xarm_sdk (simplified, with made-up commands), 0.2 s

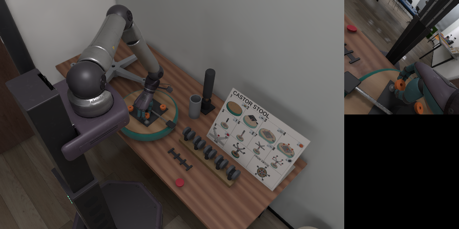R 359 126 126, 0 0 -100, -97 -23 0, 24, tips 15 25 124, 24 64 125, 6 64 125, -10 43 56, -22 42 51. Base. Camera -192 -673 1307, 43 47 -77, 74 -67 1
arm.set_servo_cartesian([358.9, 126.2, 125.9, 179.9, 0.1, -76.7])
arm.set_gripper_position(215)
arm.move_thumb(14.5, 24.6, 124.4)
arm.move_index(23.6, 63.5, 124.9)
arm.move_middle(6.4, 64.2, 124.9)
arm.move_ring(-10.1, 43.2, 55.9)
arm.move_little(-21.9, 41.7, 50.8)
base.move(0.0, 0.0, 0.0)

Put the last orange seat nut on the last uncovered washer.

arm.set_servo_cartesian([359.1, 126.2, 122.7, 179.9, 0.1, -76.7])
arm.set_gripper_position(85)
arm.move_thumb(15.2, 42.4, 119.8)
arm.move_index(23.2, 58.5, 123.7)
arm.move_middle(5.9, 51.9, 119.5)
arm.move_ring(-10.6, 42.8, 55.4)
arm.move_little(-21.5, 41.6, 50.8)
base.move(0.1, 0.0, 0.0)
